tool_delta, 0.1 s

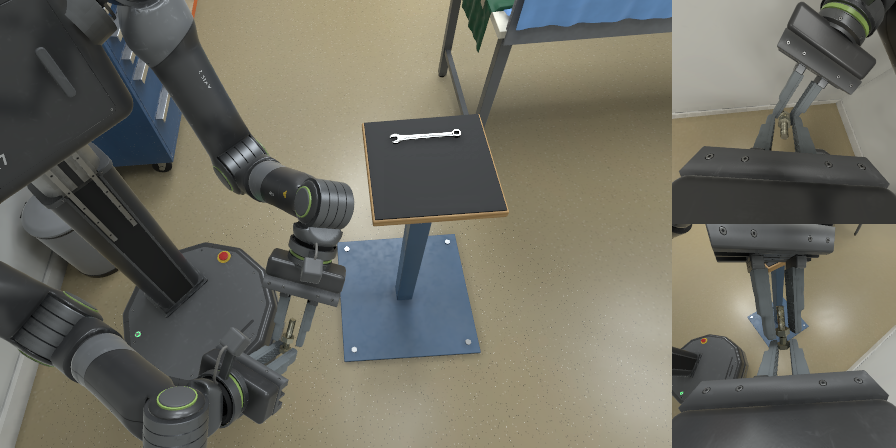R -117 667 174, 42 71 56, 86 -11 -50, 16. L -105 648 198, -30 69 -66, -95 -21 22, 25. Camera 824, -5 86 51, 100 5 0

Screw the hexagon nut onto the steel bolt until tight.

R500500500500500500485 L500500500500500443500
